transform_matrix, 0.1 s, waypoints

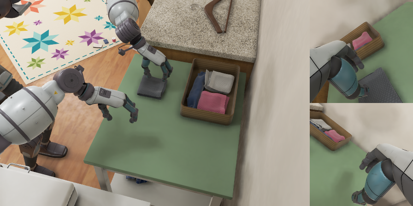R 708 -197 177, 17 3 -98, 98 14 17, 70, tips 21 13 153, 30 103 155, 5 103 155. L 771 127 95, 7 -1 -100, -100 3 -7, 50, tips 21 -23 153, 30 -93 155, 6 -94 155. Camera 1004 -855 1079, -16 63 -76, 97 23 -1
right matrix: -0.138 0.975 0.172 0.708 0.990 0.135 0.031 -0.197 0.007 0.174 -0.985 0.177; gripper: 0.070; thumb: 0.021 0.013 0.153; index: 0.030 0.103 0.155; middle: 0.005 0.103 0.155
left matrix: -0.034 -0.997 0.070 0.771 -0.999 0.034 -0.005 0.127 0.003 -0.070 -0.998 0.095; gripper: 0.050; thumb: 0.021 -0.023 0.153; index: 0.030 -0.093 0.155; middle: 0.006 -0.094 0.155

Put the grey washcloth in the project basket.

right matrix: -0.136 0.976 0.172 0.708 0.991 0.133 0.031 -0.198 0.008 0.175 -0.985 0.177
left matrix: -0.035 -0.998 0.059 0.730 -0.999 0.034 -0.004 0.127 0.002 -0.059 -0.998 0.095; gripper: 0.057; thumb: 0.021 -0.020 0.153; index: 0.030 -0.097 0.155; middle: 0.006 -0.096 0.155
